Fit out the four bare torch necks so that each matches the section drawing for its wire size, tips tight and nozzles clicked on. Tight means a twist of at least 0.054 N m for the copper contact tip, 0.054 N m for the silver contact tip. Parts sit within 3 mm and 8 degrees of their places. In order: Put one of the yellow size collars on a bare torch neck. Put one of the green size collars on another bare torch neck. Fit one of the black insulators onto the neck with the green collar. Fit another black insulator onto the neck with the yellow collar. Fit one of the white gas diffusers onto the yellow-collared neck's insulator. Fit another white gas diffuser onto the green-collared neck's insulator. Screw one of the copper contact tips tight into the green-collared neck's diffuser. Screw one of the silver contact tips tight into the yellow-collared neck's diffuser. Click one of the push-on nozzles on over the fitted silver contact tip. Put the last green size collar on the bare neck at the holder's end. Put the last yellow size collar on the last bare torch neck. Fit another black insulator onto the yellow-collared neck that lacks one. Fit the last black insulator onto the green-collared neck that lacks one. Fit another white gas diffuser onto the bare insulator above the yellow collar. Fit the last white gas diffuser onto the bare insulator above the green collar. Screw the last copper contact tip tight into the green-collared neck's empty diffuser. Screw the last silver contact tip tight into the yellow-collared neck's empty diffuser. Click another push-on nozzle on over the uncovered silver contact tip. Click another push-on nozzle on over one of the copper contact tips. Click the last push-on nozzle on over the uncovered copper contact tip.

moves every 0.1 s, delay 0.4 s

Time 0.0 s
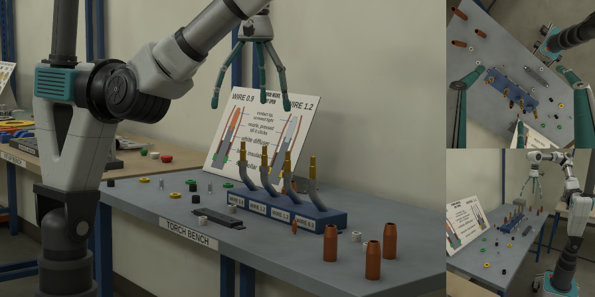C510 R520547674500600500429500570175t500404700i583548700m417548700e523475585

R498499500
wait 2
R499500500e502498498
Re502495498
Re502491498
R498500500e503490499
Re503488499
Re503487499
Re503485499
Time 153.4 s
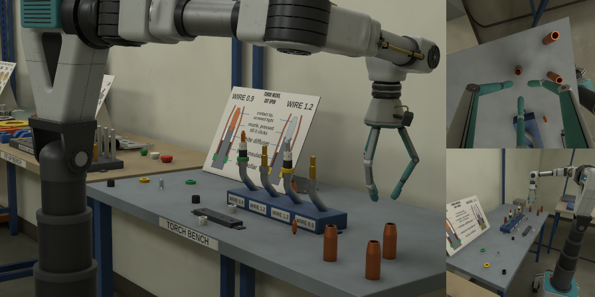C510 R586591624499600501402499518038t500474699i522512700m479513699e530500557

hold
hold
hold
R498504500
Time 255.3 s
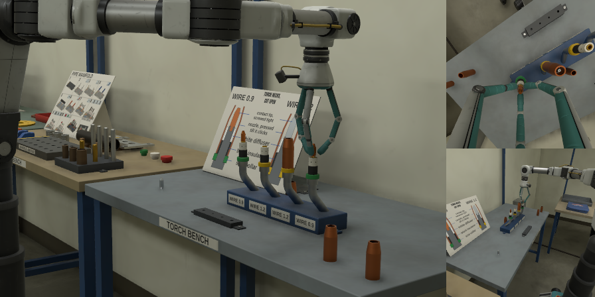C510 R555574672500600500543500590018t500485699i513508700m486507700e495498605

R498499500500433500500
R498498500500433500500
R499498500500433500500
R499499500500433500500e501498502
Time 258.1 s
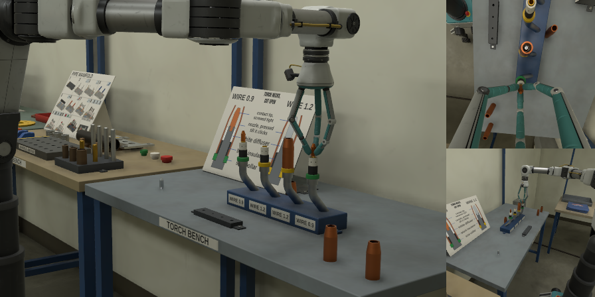C510 R555574672500600500598500522008t500490700i510506700m490505700e495498605

R498498500500548500500
R498498500500565500500
R498498500500570499500e501498501
R499498500500572499500
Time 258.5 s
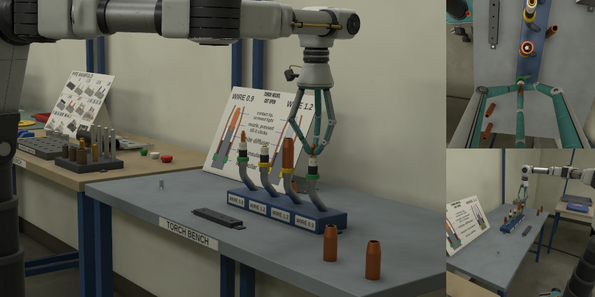C510 R555574672500600500598500519006t500491699i508505699m492504699e495498605

R499498500500572500500
R499498500500572500500
R498498500500572500500
R498498500500572500500
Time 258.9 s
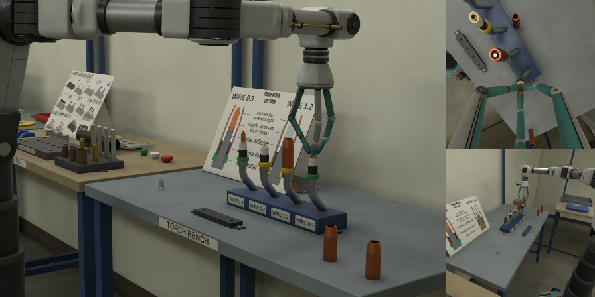C510 R555574672500600500584500446005t500491699i508505699m492504699e495498605

R498498500500573500500
R498498499500573500500e500499500
R498498500500572500500
R498498500500572500500
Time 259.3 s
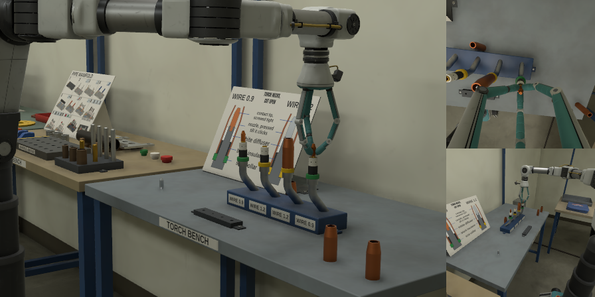C510 R555574672500600500511500401005t500491699i508505699m492504699e495498605

R498498500500572500500
R498498500500572500500
R498498500500572500500
R498498500500572500500e501500502
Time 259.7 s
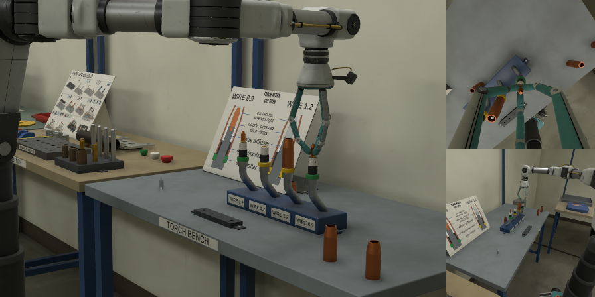C510 R555574672500600500429500429005t500491699i508505699m492504699e495498605

R498498500500573500500
R498498500500573500500i479489490m522489490
R498498500500572500500
R498498500500572500500
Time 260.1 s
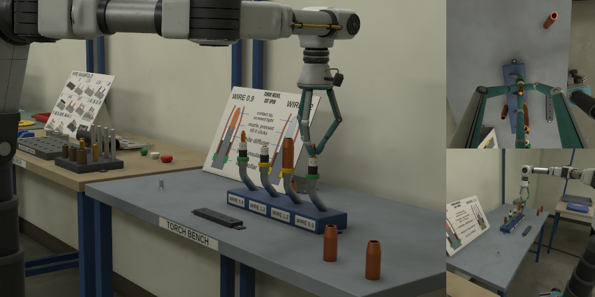C510 R555574672500600500401500510005t500491699i508505699m492504699e495498604

R498498500500572500500e502498503
R498498500500572500500
R498498500500568500500t500511496i484492493m517492493
R498498500500548500500t500504499i494497498m506497498
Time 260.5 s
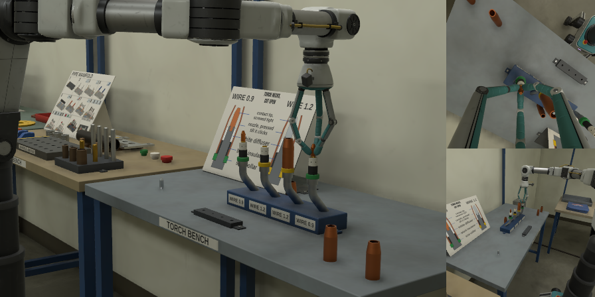C510 R555574672500600500445500584005t500491699i508505699m492504699e495498604

R498498500500525500500t500499500i501500500m499500500
Rt500499500i501501500m499500500
Rt500498500i501501500m498501500
Rt500498500i501501500m498501500
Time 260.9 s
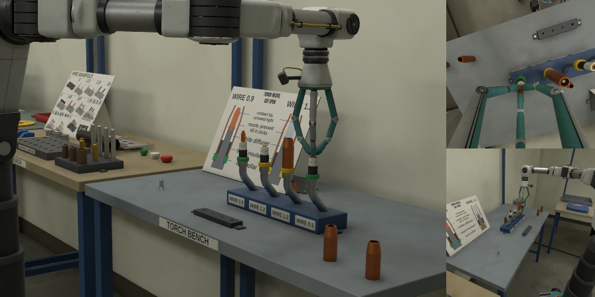C510 R555574672500600500527500596006t500491699i508505699m492504699e495498604

Rt500497500i502502500m497501500
Rm497501500
R498498500500496500500t500498500i502501500m498501500
R498498500500475500500m499501500
R498498500500452500500t500499500i501500500
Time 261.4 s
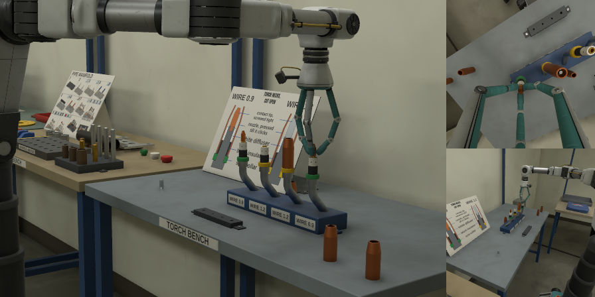C510 R555574672500600500540500592012t500488699i511506700m489506700e495498605

R499499500500435500500
R499499500500430500500
R498499500500428500500
R498498500500428500500e500497500
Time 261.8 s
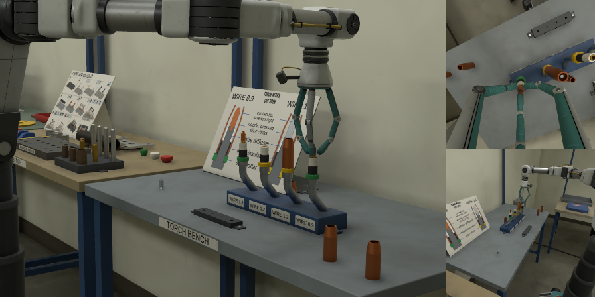C510 R555574672500600500524500597017t500485699i513508700m486507700e495498605

R498498500500428499500
R499498500500428499500
R498498500500428500500
R498498500500427500500
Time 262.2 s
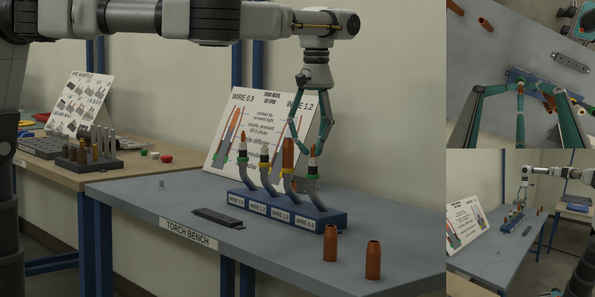C510 R555574672500600500442500581018t500485699i513508700m486507700e495499605

R498498501500427500500
R498498500500428500500
R498499500500428500500
R498499500500428500500
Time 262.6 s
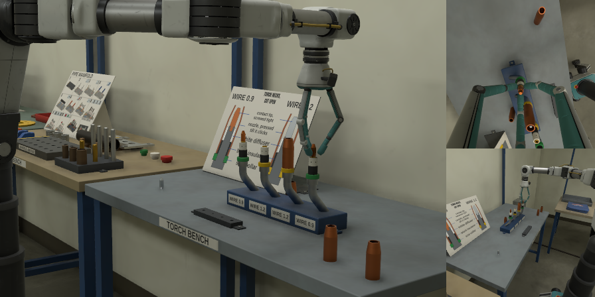C510 R555574672500600500400500506018t500485699i513508700m486507700e495498605

R498498500500428499500e501498501
R498498500500428499500
R499498500500428500500
R498499500500427500500
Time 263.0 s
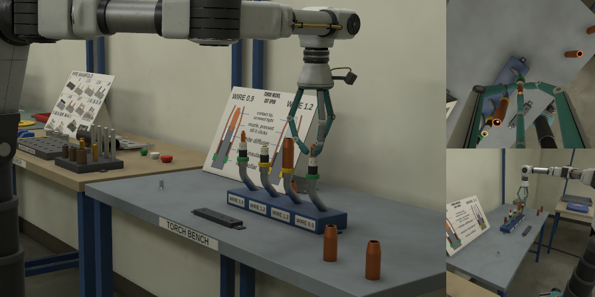C510 R555574672500600500432500426018t500485699i513508700m486507700e495498605

R499499500500427500500
R498498500500428500500
R498498500500428500500
R498498500500428500500t500502501i497498500m503499500e500498500
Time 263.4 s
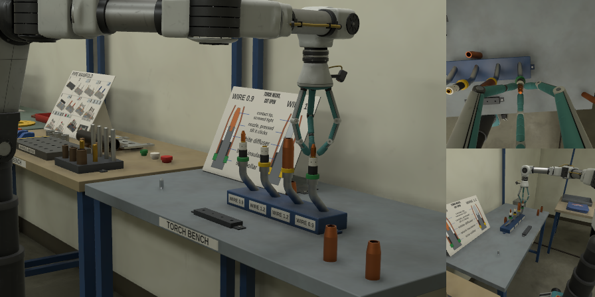C510 R555574672500600500515500401018t500485699i513508700m486507700e495498605

R498499500500428500500t500504501i496497500m505498500
R498498500500432500500t500505500i496497500
R498498500500452500500t500506500i495497500m505497500
Rt500506500i499500500m505497500
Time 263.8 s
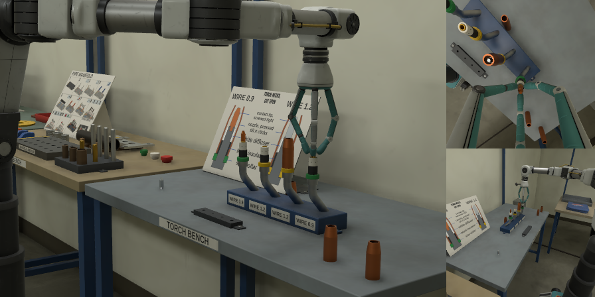C510 R555574672500600500586500449018t500485699i513508700m486507700e495498605

Rt500504499i495497498m505497498
Rt500510495i488492494m513493494
R499499500500500500500t500514493i481488491m519490490
hold
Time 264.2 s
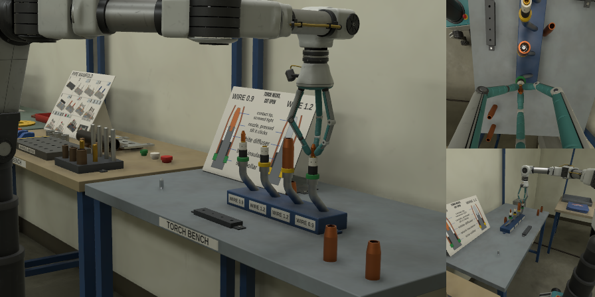C510 R555574672500600500598500520008t500490700i509506700m490505700e495498604

R498498500500504500500
R498498500500524500500t500515495m518491492
R498498500500548500500t500515494i481488491m519490491
R498498500500564500500
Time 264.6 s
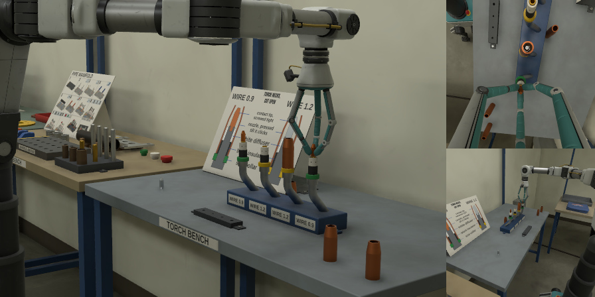C510 R555574672500600500597500522006t500491699i508505699m492504699e495498604

R498498500500570500500t500516494i479488491m520488491
R499498500500572500500i479489490m519488491
R499498500500573500500e501498502
R499498500500573500500
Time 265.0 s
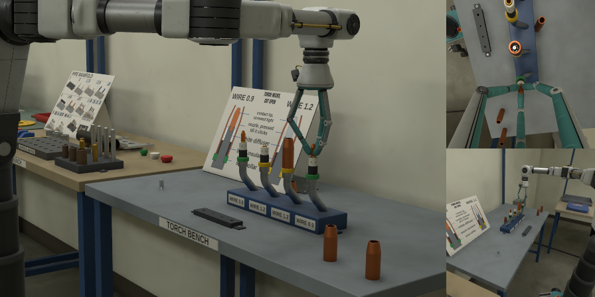C510 R555574672500600500599500486006t500491699i509504699m493505699e495498604

R498498500500572500500
R498498500500572500500
R498498500500572500500
R498498500500572500500
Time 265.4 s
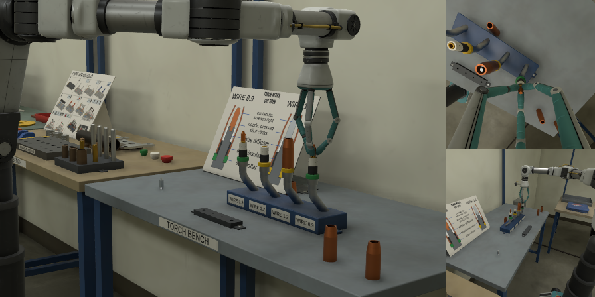C510 R555574672500600500552500415005t500491699i509504699m493505699e495498605

R498498500500572500500
R498498500499572500500e500499501
R498498500499572500500
R498498500500572500500
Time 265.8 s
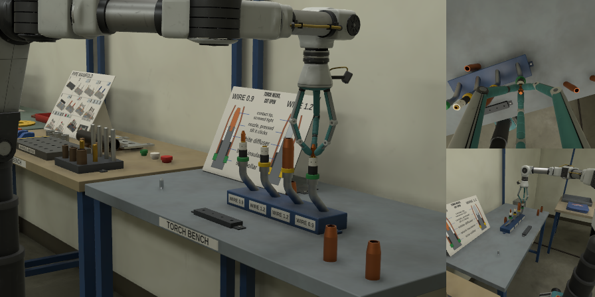C510 R555574672500600500467500406005t500491699i509504699m493505699e495498605

R498498499500573500500
R498498499500573500500
R498498500500572500500
R498498500500572500500e501499502
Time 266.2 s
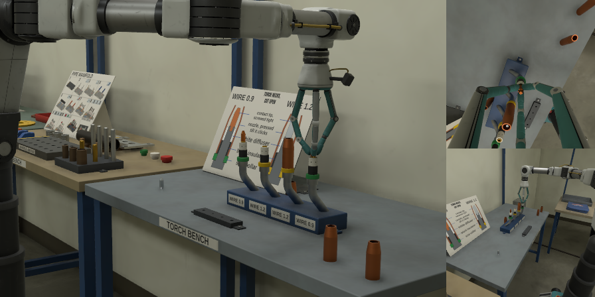C510 R555575672500600500406500466005t500491699i509504699m493505699e495498605

R498498500500572500500
R498498500500572500500
R498498500500572500500
R498498500500572500500
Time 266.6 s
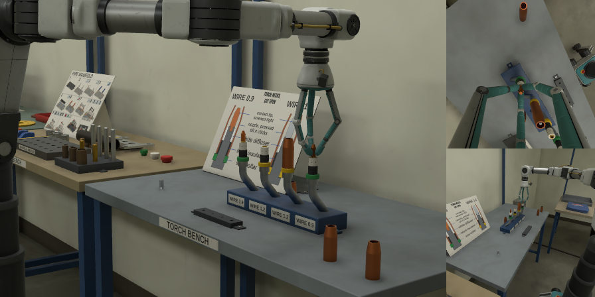C510 R555575672500600500415500552005t500491699i508504699m493505699e495499604

R498498500500569500500t500512495i484492493m515490493
R498498500500548500500t500504499i494497498m505497498
R498498500500525500500t500499500i501500500m499500500
Rt500499500i501500500m499501500
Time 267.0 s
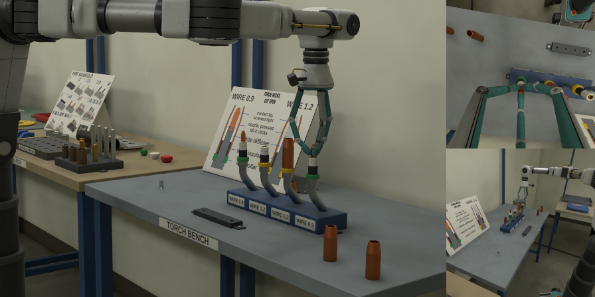C510 R555575672500600500486500599005t500491699i509504699m493505699e495498604

Rt500498500i501501500m499501500
Rt500498500i501501500m498501500
Rt500496500i503502500m497501500
Rt500498500m497501500
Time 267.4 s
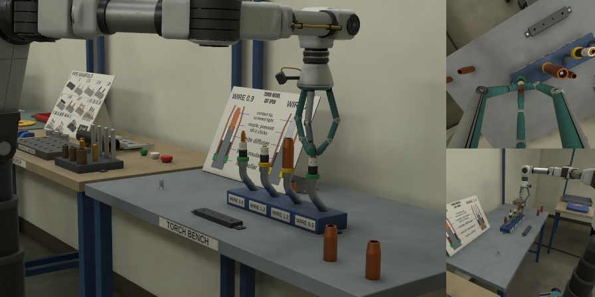C510 R555575672500600500539500592009t500490699i510505699m491506699e495499605

R498498500500496500500t500498500
R498498500500475500500e500497500
R498498500500452500500t500499500m499500500
R499498500500436500500
R498499500500430500500
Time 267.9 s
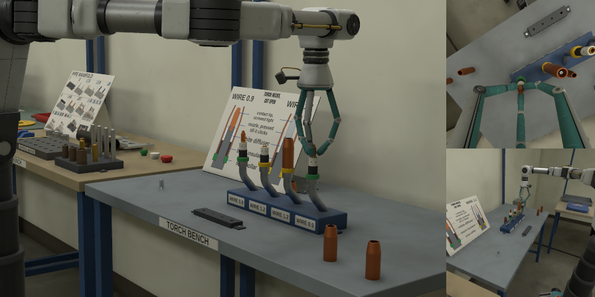C510 R555575672500600500540500592016t500486699i513507700m488507700e495499605

R498499500500429500500
R498499500500428500500
R498498500500428500500
R498498500500428499500e501498501
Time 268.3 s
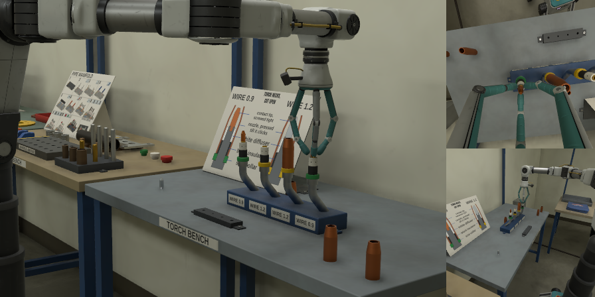C510 R555574672500600500494500600018t500485699i513507700m487508700e495498605

R498498500500428499500
R498498500500428500500
R498498500500428500500
R499499500500428500500
